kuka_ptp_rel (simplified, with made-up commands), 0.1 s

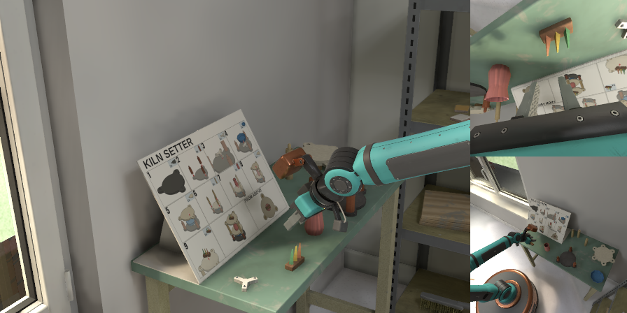R joints -36 -21 135 -20 29 28, 478 258 97, 59 23 -77, -37 93 -1, 34. Camera -683 848 789, 87 -33 -37, -37 -93 -3

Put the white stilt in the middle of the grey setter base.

PTP_REL {A1 -3.09, A2 0.78, A3 -0.09, A4 -2.13, A5 0.04, A6 3.03}
